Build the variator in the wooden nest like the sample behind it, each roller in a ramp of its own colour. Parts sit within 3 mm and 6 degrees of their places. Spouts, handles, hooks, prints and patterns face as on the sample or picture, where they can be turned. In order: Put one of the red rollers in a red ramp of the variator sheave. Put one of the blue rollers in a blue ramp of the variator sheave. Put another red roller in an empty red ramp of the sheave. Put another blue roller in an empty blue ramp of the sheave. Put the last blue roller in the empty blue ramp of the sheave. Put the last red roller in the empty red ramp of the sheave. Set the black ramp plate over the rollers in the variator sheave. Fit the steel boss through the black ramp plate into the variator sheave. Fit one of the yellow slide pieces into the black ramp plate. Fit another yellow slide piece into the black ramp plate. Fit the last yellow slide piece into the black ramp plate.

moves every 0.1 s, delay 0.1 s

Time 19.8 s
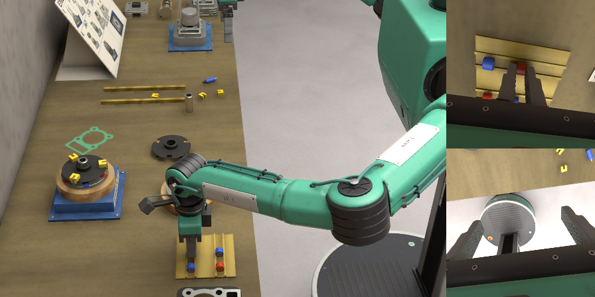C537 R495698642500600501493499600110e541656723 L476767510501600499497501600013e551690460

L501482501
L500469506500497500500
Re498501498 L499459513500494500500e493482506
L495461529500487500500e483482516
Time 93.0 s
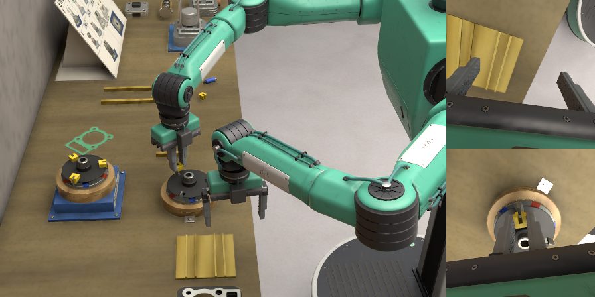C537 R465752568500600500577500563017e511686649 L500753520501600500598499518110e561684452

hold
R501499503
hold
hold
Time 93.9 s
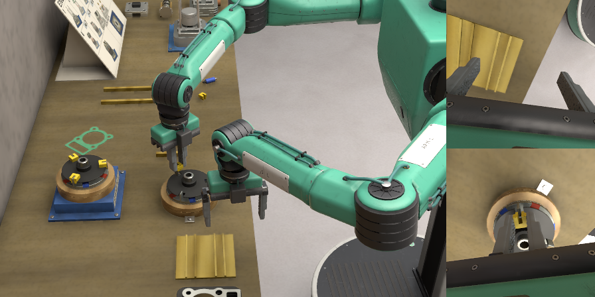C537 R465752568500600500576499565017e511687649 L500753520501600500598499518110e561684452

R500504501
R500504502
R500504503
R501505502
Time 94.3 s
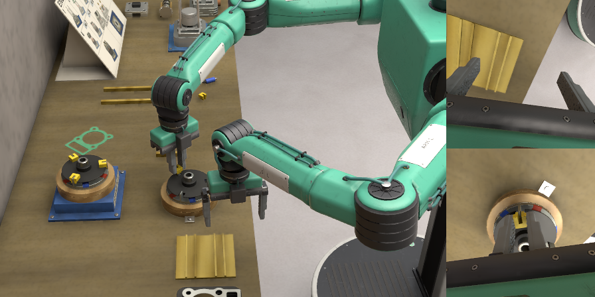C537 R464755569500600500576499565017e511688649 L500753520501600500598499518110e561684452

R501505501
R501505501
R501505501
R501505501
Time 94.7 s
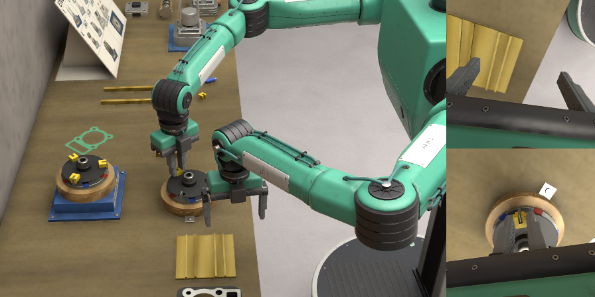C537 R464757569500600500576500565017e511689649 L500753520501600500598499518110e561684452

R501505501
R501508502
R501499501500500500500
hold
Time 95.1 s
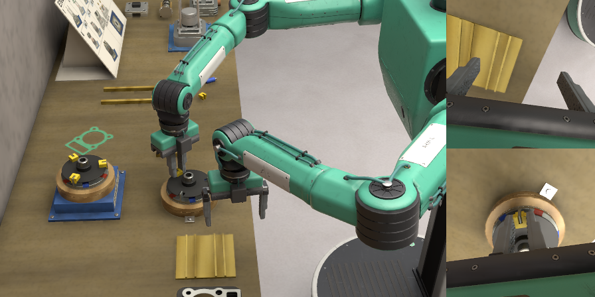C537 R464757569500600500576500565017e511690649 L500753520501600500598499518110e561684452

R501500501
hold
hold
hold
R501498501
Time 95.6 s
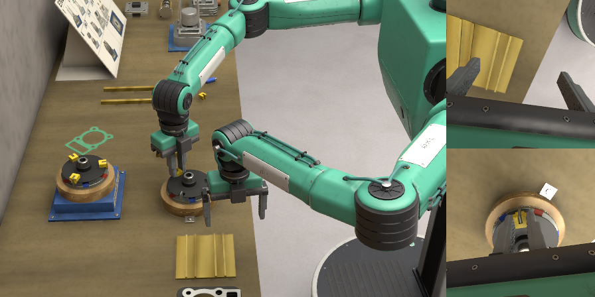C537 R464757569500600500576500565017e511690649 L500753520501600500598499518110e561684452

R501497501
R501496501
R501497501500500500510
R501498502500500500506
hold
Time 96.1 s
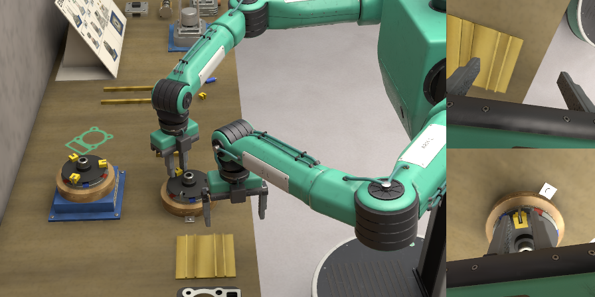C537 R464756569500600500576500565025e511689649 L500753520501600500598499518110e561684452

R501499501
R501497500
R502491501
R502483503
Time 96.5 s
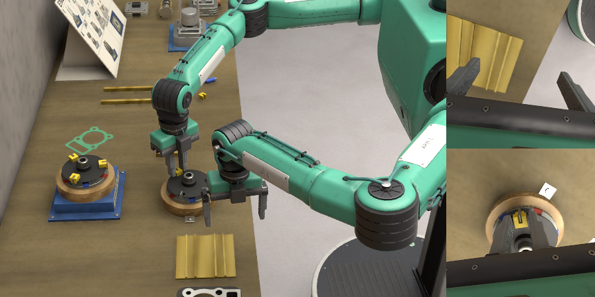C537 R464755569500600500576500565023e511689649 L500753520501600500598499518110e561684452

R502474510500499500500
R503469520
R505475538500499500500e500485538
R507485556500499500507e502488554
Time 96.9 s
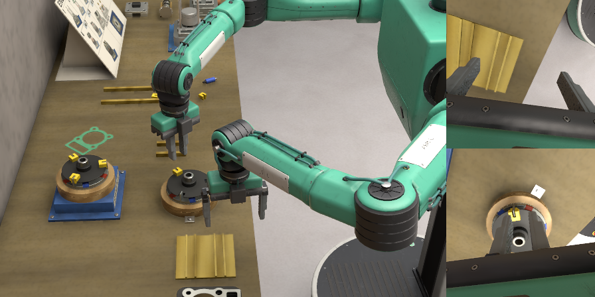C537 R465744577500600500576500566023e511683660 L500753520501600500598499518110e561684452

R508493565500498500500e506493561
R509498566
R509499566500498499500
R509499567500498499500
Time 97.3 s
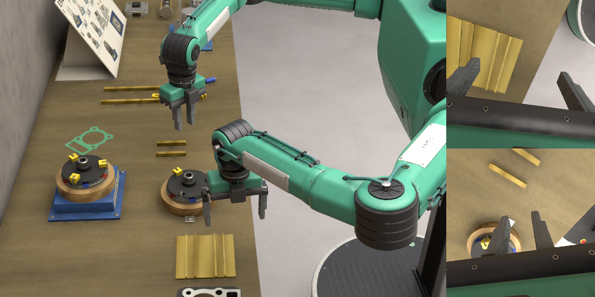C537 R469742605500600500574500568030e515681687 L500753520501600500598499518110e561684452

R508500567500498500500e521499555
R508500567500498500500e524498552
R508499566501498500500e526499548
R509499565e528502545
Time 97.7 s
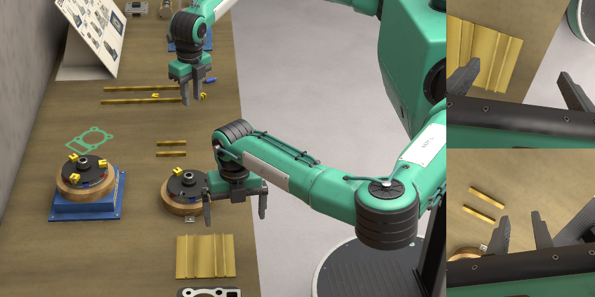C537 R472743634500600500572500570030e526680711 L500753520501600500598499518110e561685452

R509499565500498500500e532502545
R508501565e533503541
R508509562500498499500e531505534
R507520556
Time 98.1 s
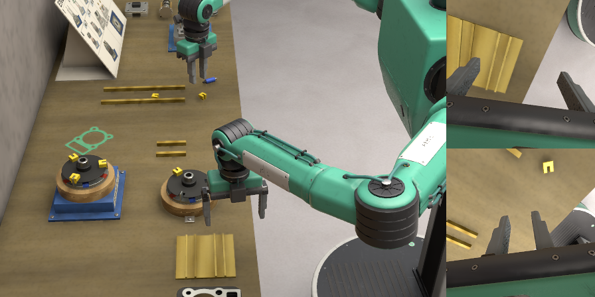C537 R476744662500600500570500572030e541681729 L500753521501600500598499518110e561684452

R505532540501499500500
R503539524
R502534511
R501522503500500500500
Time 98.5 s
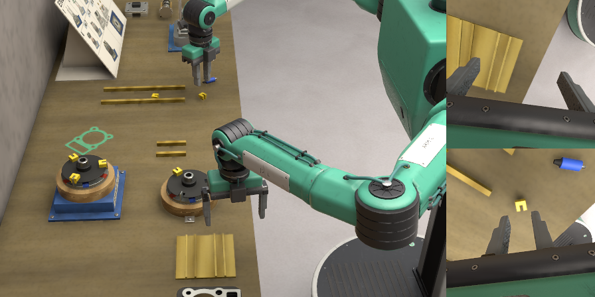C537 R477759675500600500569500572030e547687735 L500753521501600500598499518110e561685452

R501509500
hold
hold
hold
hold
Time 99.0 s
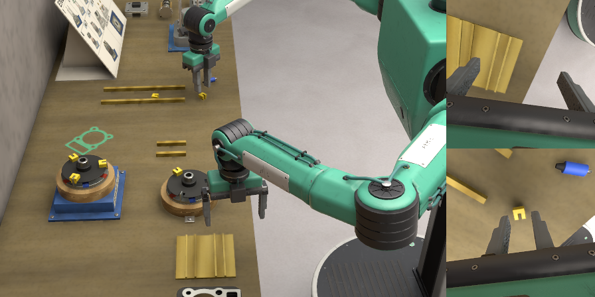C537 R477762675500600500569500572030e547689734 L500753521501600500598499518110e561685452

R501499498
hold
hold
hold
R501506499
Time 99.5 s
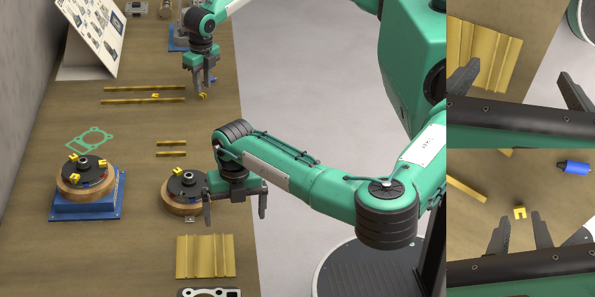C537 R477762674500600500569500572030e547689734 L500753521501600500598499518110e561685452

R500513499e496503496
R500514500e497503497
R501511500500500500492e498503498
R502506500e499503499
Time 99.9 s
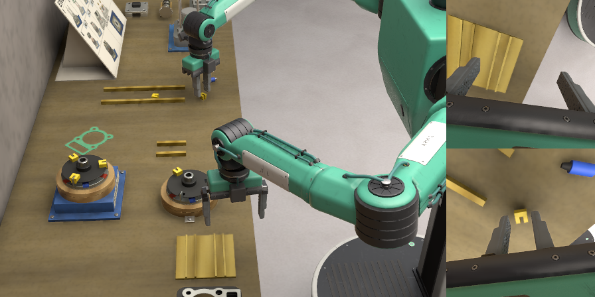C537 R477767674500600500569500572030e546690733 L500753521501600500598499518110e561684452

hold
hold
R500499500500500501490
hold
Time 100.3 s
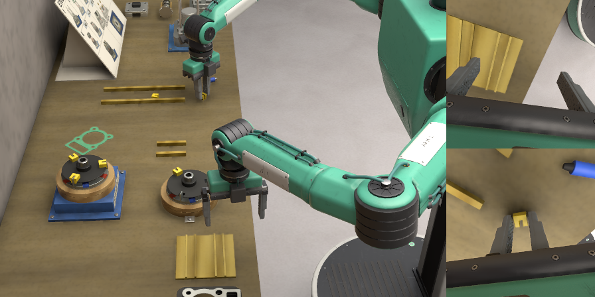C537 R477768674500600500569500572017e546690733 L500753521501600500598499518110e561684452

R501499500500500500500
hold
R501498499500500500494
R501492499
R501483499
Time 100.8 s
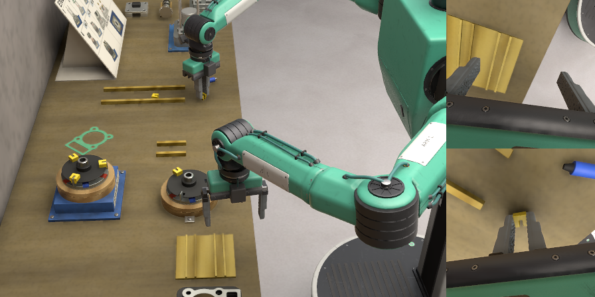C537 R477767674500600500569500572017e546690733 L500753521501600500598499518110e561684452

R501469498500499500500
R501456494500498500500
R502450483500496500500e493482494 Le498501500
R503452470500493500500e485480486
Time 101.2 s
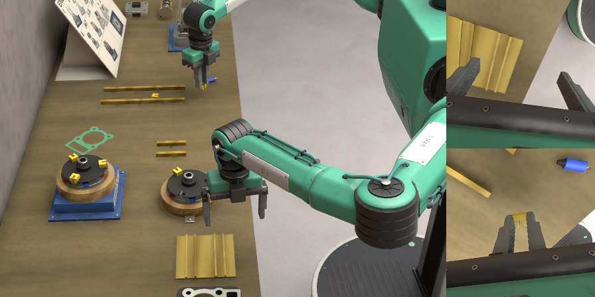C537 R477753672500600500567500574017e546684734 L500753521501600500598499518110e561684452

R503466455501489500500
R504482444501487499500
R504492439500486499500
R505498437499485500500e469497462
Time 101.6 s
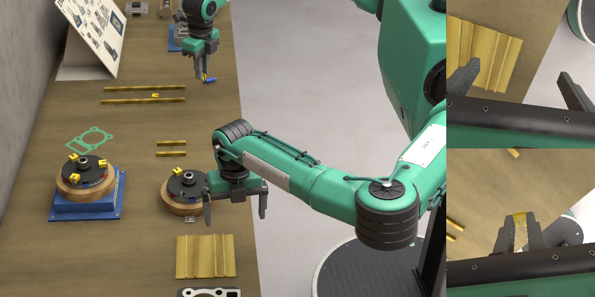C537 R478740651500600501554499584017e534680722 L500753520501600500598499518110e561685452

R505499437499484501500
R505499437499484500500
R505500437500485500500
R505500436500485500500e474501448
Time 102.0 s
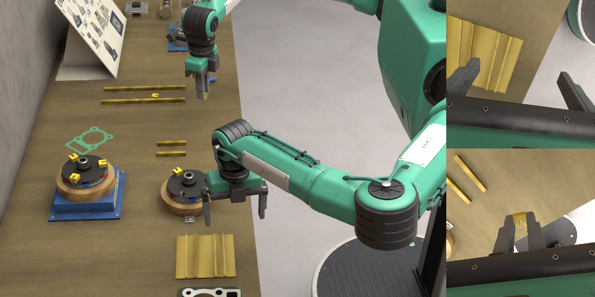C537 R479740624501600500533499594017e522680703 L500753520501600500598499518110e561685452

R505499436499485500500e478500448
R504499438499485501500e481500445
R505500437499485501500e484502443
R505499437499485500500e487504441
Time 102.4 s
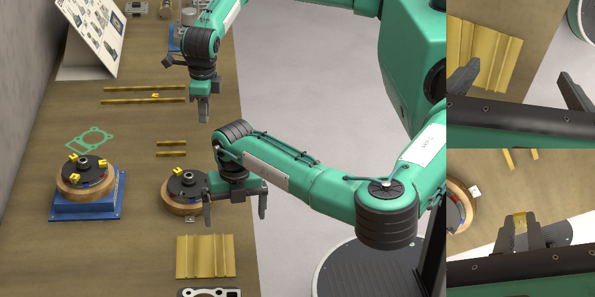C537 R481741596500600501511499599017e513679680 L500753520501600500598499518110e561685452

R504501438500485500500e491505440
R504505440500485501500e495507440
R504515450499488501500e498511449
R503523464499491501500
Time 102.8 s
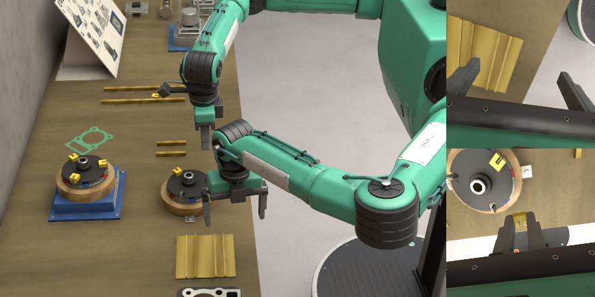C537 R482742569500600501489499599017e511682655 L500753520501600500598499518110e561684452

R501523482499495501500
R501518495499498500500
R500508500
R501502501
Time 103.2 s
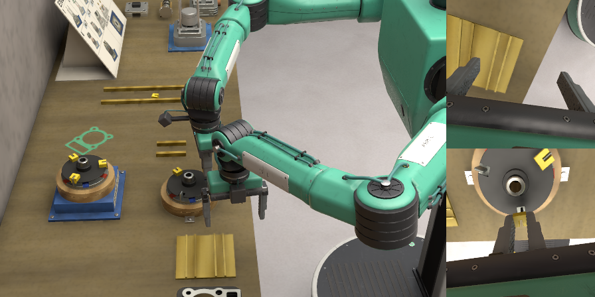C537 R482751561500600500482500598017e511687650 L500753520501600500598499518110e561684452

hold
hold
hold
hold
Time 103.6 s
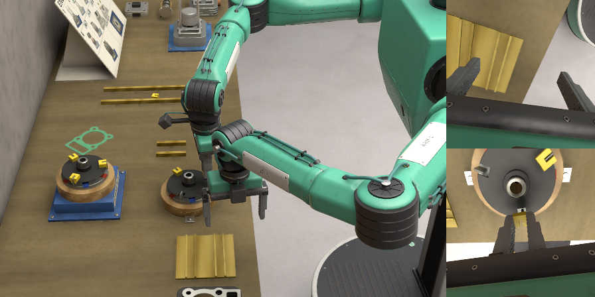C537 R482752561500600500482500598017e511687650 L500753520501600500598499518110e561684452

R501499503
R501499503
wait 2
R501500501
R501501502
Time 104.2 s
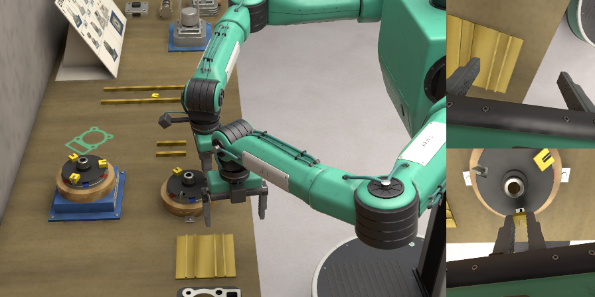C537 R482752562500600500482500598017e511687651 L500753520501600500598499518110e561684452

R500502502500499500500
R500502501
R501503501
R502504501
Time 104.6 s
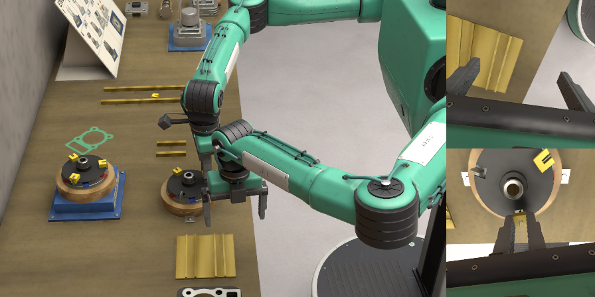C537 R482753562500600500481500598017e511688650 L500753520501600500598499518110e561684452

R503504501
R502504501
R501504501
R501505501
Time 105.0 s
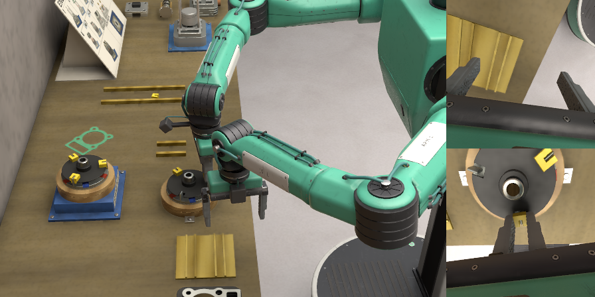C537 R483755562500600500481500598017e511689651 L500753520501600500598499518110e561684452

R501507501
R501509501
R500499501
hold
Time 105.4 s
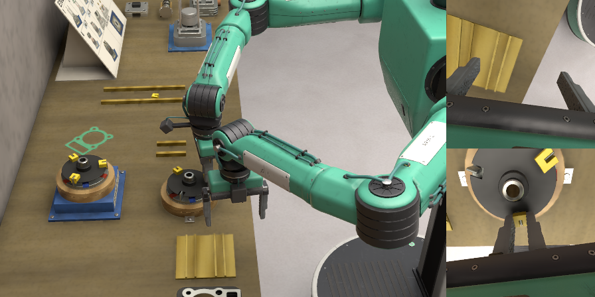C537 R483755562500600500482500598017e511689650 L500753520501600500598499518110e561684452

hold
hold
hold
hold
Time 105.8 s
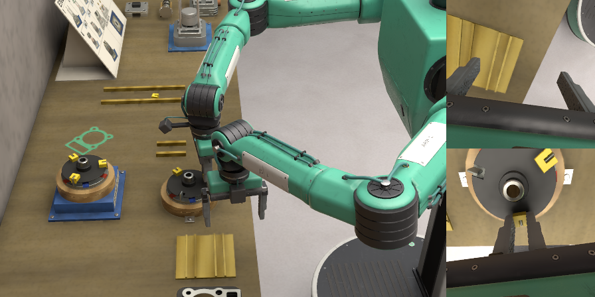C537 R483755562500600500481500598017e511689651 L500753520501600500598499518110e561684452

R501498501
R501497501
R501496501
hold
hold
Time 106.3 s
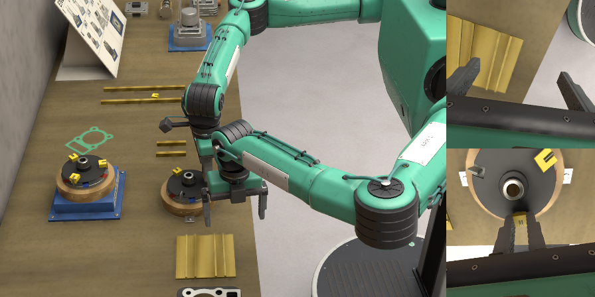C537 R483754562500600500481500598017e511689651 L500753520501600500598499518110e561684452

R501499501
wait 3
R502502501
R502504501
R501505501
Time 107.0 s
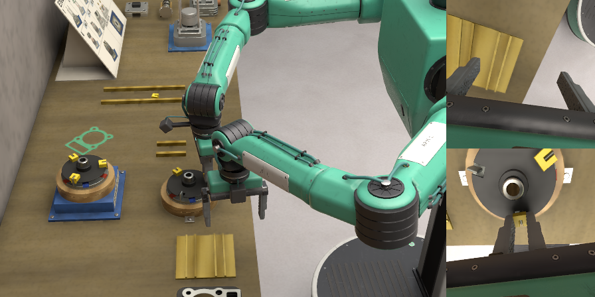C537 R483755562500600500481500598017e511689651 L500753520501600500598499518110e561684452

R501506501
R501508501
R501511501500500500500
R501513501
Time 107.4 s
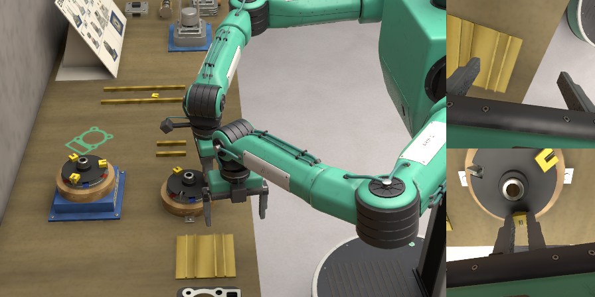C537 R483755562499600500482500598017e511689650 L500753520501600500598499518110e561684452

R500500501
hold
hold
hold
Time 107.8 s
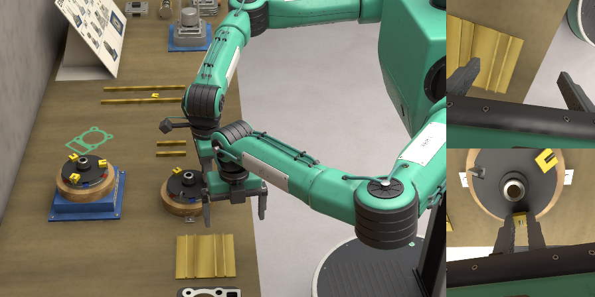C537 R482755562500600500481500598017e511690650 L499753520501600500598499518110e561684452

hold
hold
R502498501
R502497501
hold
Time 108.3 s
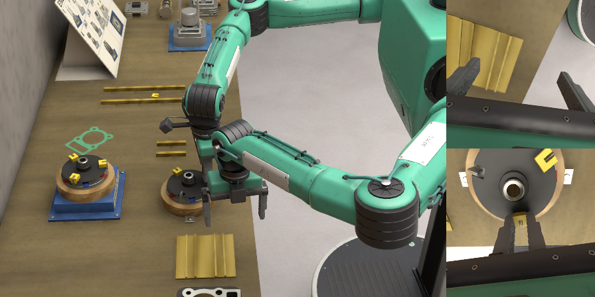C537 R483755562500600500481500598017e511689651 L500753520501600500598499518110e561684452

R501497501
hold
hold
R501499501500500500490
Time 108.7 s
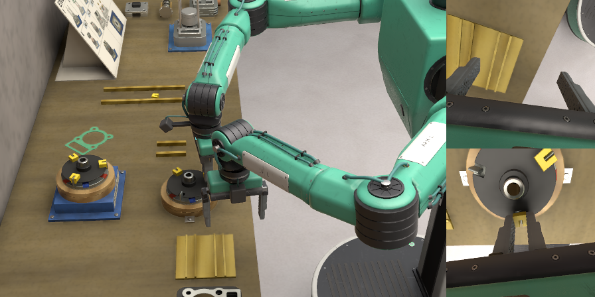C537 R483754562500600500481500598017e511689651 L500753520501600500598499518110e561684452

R501499502
hold
R501502502
R501504501
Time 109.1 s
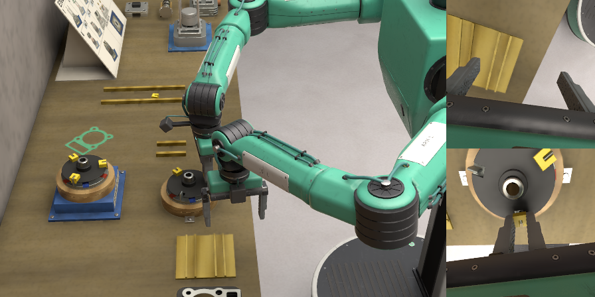C537 R483754562500600500481500598017e511689651 L500753520501600500598499518110e561684452

R501505501
R501506501
R501508501
R501510501
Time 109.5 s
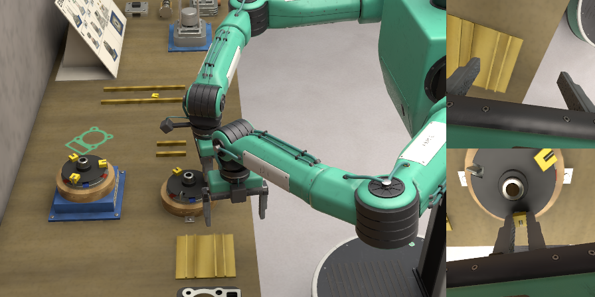C537 R483755562499600500482500598017e511690651 L500753520501600500598499518110e561684452

R501513501
R501515502
R501517502
R501520502
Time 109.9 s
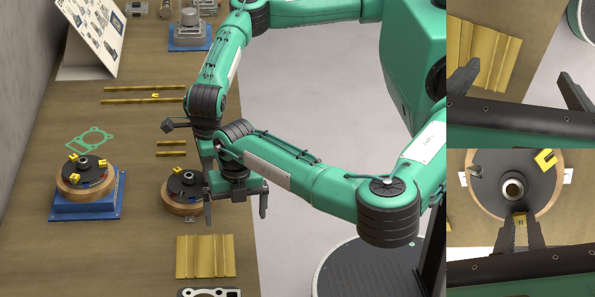C537 R483755562499600500482499598017e511690650 L500753520501600500598499518110e561684452

R501522502
R500500501500500499500
hold
hold
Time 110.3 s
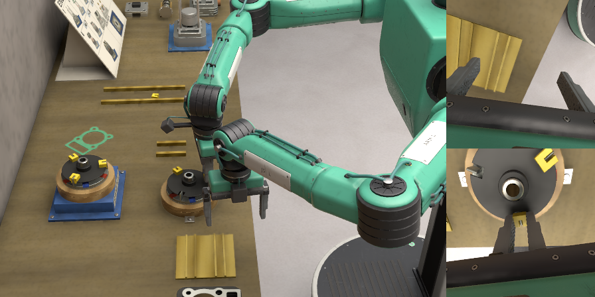C537 R482755562499600500482499598017e511690650 L499753520501600500598499518110e561684452

hold
hold
hold
R501499501
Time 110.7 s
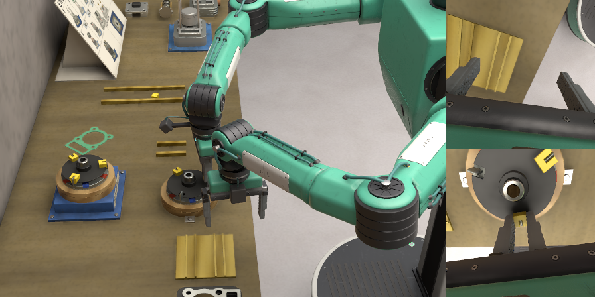C537 R483755562499600500482500598017e511690651 L500753520501600500598499518110e561684452

hold
hold
hold
R501499501499500500510
R500499501500500500506
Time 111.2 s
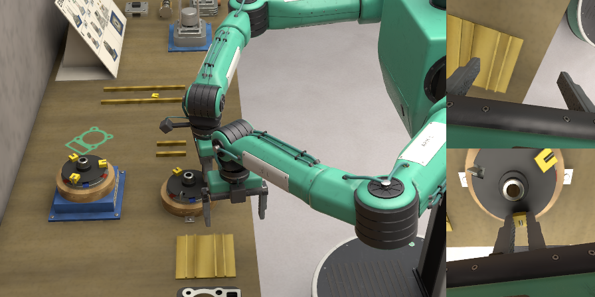C537 R483755562500600500482500598017e511690651 L500753520501600500598499518110e561684452

hold
hold
hold
hold
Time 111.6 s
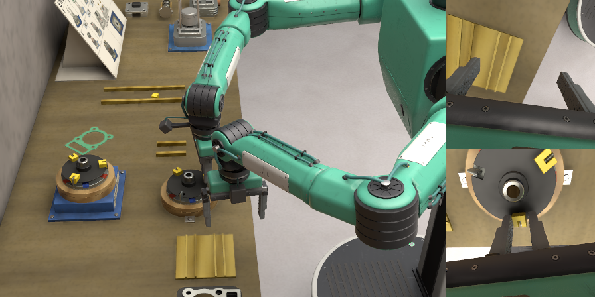C537 R482755562500600501482499598023e511690651 L500753520501600500598499518110e561684452

hold
R502496501
R503493502
R502490502
R501490501
R500493500
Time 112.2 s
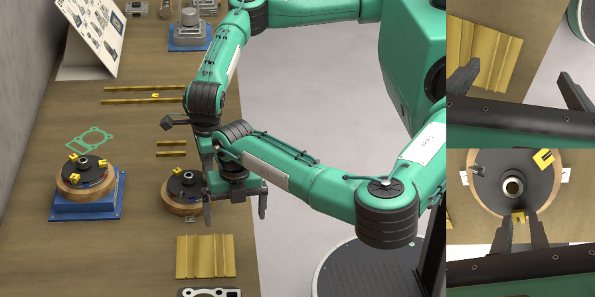C537 R483752562500600500482499598023e511689651 L500753520501600500598499518110e561684452

hold
R500499501
R500499501500500500485
hold
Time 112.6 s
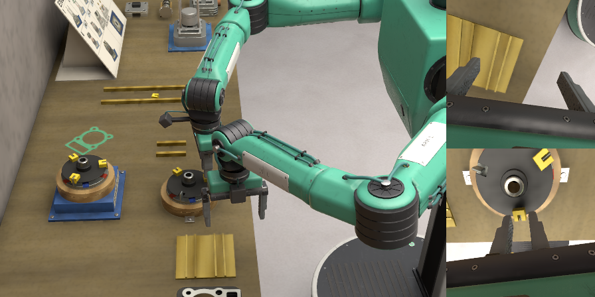C537 R482751562500600500482499598023e511688651 L500753520501600500598499518110e561684452

hold
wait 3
R501500501
R501503501
R501505501
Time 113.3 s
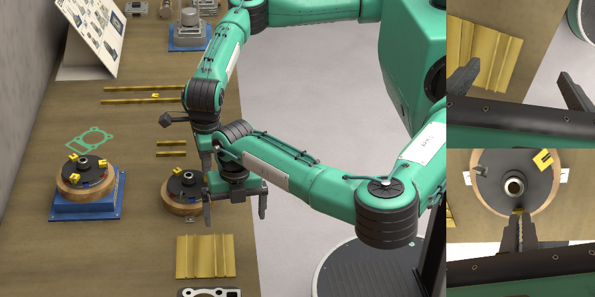C537 R482752562500600501482499598005e511689651 L500753520501600500598499518110e561684452

R501505501
R501505501
R501505501
R501506501
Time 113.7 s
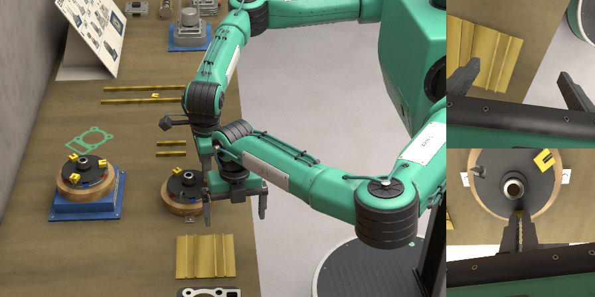C537 R482753562500600501482499598005e511690651 L500753520501600500598499518110e561683452

R501508501
R501511501
R501513501
R501515500
